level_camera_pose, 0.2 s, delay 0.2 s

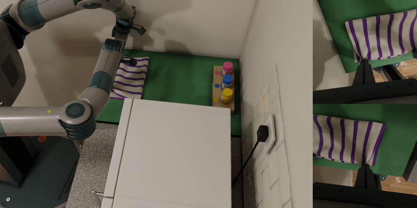R -195 1157 909, -15 99 7, -16 5 -99, 3. L -164 1156 1094, -18 98 -2, -16 -5 -99, 3. Base. Camera 2091, 1 82 58, 100 -1 0
R451789477485599507484505401003 L459789524482598498484495401003 B500500500

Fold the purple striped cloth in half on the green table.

R450794480484598507484504401005 L457794521482598498484495401004
